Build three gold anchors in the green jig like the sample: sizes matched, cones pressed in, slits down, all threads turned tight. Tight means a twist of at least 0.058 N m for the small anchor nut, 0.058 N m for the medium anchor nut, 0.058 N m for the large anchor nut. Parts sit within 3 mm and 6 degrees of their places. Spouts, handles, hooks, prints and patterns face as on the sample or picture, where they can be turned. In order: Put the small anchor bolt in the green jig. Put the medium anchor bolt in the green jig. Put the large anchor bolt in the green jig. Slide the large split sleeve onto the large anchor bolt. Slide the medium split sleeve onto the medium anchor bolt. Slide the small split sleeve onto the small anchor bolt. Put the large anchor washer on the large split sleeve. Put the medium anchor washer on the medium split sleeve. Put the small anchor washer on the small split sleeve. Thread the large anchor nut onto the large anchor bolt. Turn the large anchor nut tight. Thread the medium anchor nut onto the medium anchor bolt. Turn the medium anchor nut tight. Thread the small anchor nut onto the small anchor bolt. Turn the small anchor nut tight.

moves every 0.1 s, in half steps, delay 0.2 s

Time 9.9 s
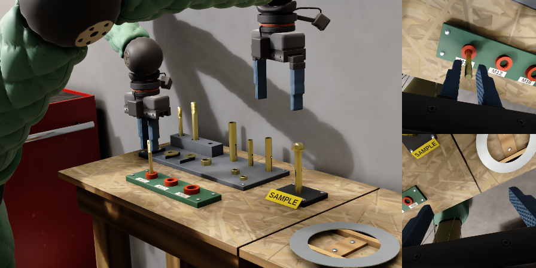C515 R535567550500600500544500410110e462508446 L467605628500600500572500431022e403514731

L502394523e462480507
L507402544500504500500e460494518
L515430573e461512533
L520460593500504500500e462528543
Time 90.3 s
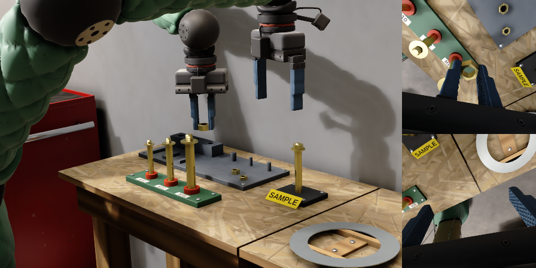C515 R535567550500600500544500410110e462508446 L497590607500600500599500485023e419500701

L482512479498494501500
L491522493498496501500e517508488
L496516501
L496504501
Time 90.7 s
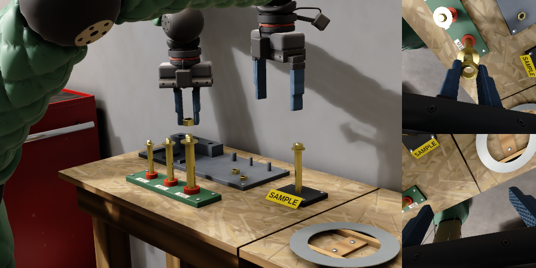C515 R535567550500600500544500410110e462508446 L492589600500600500600500491023e419498698

hold
hold
hold
hold
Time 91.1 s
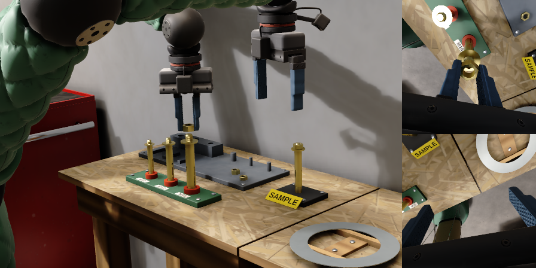C515 R535567550500600500544500410110e462508446 L492590600500600500600500492023e419498697

L499500503500492500500
L497504503500482500500
L497508503500478500500
L496510501500478500500
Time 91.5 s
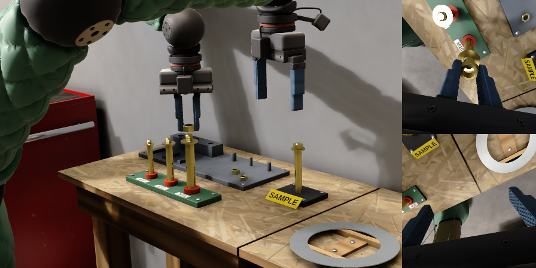C515 R535567550500600500544500410110e462508446 L492591600500600500600500498023e419498697

L496508501500482500500
L496506501499486498500
L498506501499490498500
L498506501500500500500
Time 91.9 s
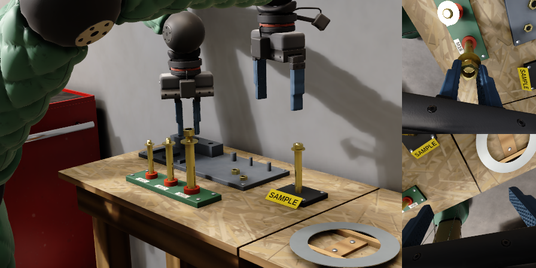C515 R535567550500600500544500410110e462508446 L492593600500600500599500511023e419496696

L498504501502524499500
L496504501500550500500e527534516
L499506503500576500500
L499506503500598500500e542566534
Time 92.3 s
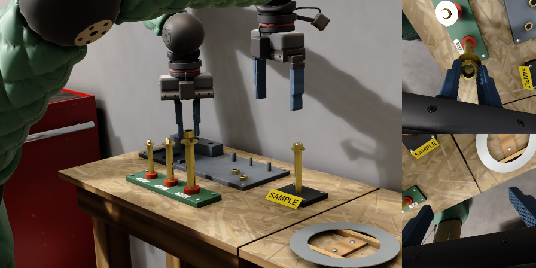C515 R535567550500600500544500410110e462508446 L492593600500600500600500496023e420498697

L499508503500608500500
L498508501500610500500e541572532
L498508501502610499500e541570526
L498508501502614499500e540570524
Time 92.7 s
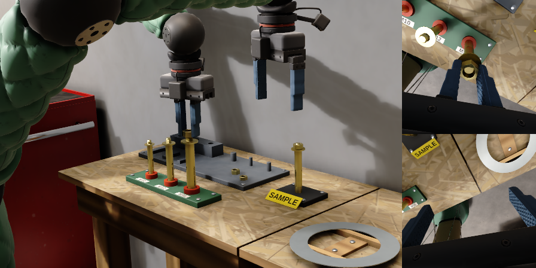C515 R535567550500600500544500410110e462508446 L492594600500600500573500431023e426510705

L498508501500612500500e538570525
L497508503500612500500e535570522
L496508501500612500500e534568518
L498508501500610500500e532566514
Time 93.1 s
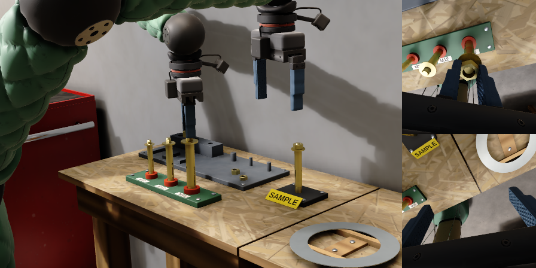C515 R535567550500600500544500410110e462508446 L492594600500600500501500400023e432522710

L498508501500610500500e531564510
L498508501500612500500e531566510
L496508501500612500500e529564509
L496508501500612500500e528562507
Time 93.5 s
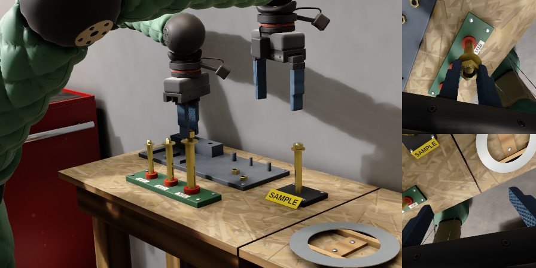C515 R535567550500600500544500410110e462508446 L492594600500600500431500428023e436533713

L496508501500614500500e525562506
L498508501500612500500e526560502
L496508501500612500500e524560502
L496508501502612499500e523556500
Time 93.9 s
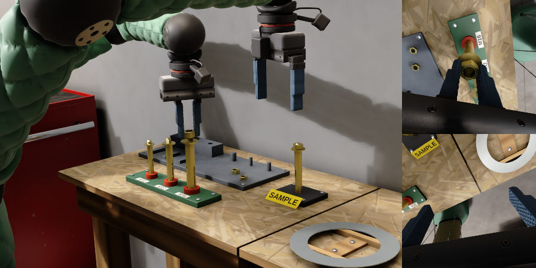C515 R535567550500600500544500410110e462508446 L492594600500600500400500498023e440543715

L496508501499610498500e521554499
L496508501500612500500e521556499
L498508501500612500500e520554497
L498508501500610500500e518552498
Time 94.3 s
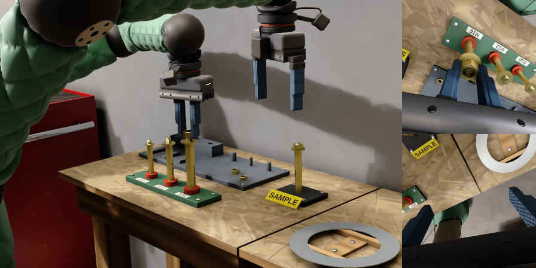C515 R535567550500600500544500410110e462508446 L492594600500600500429500570023e443552716

L496508501500612500500e518550496
L496508501500612500500e515548499
L497508503500612500500e516552497
L499508503500604500500e514548497
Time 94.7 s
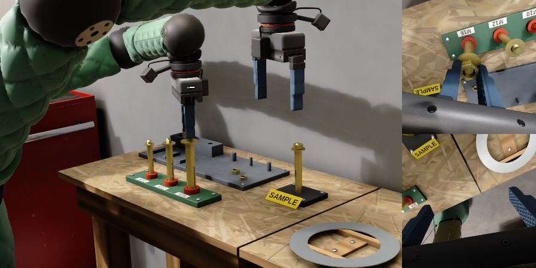C515 R535567550500600500544500410110e462508446 L492594600500600500499500600023e446560715

L499508503500570500500
hold
hold
hold
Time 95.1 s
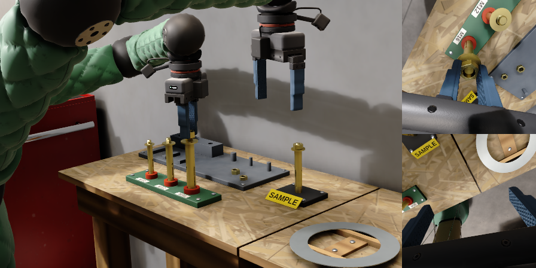C515 R535567550500600500544500410110e462508446 L492594600500600500547500589023e447565715

L496504501e500498500
L496502501500502500510e497486499
Le497488499
hold
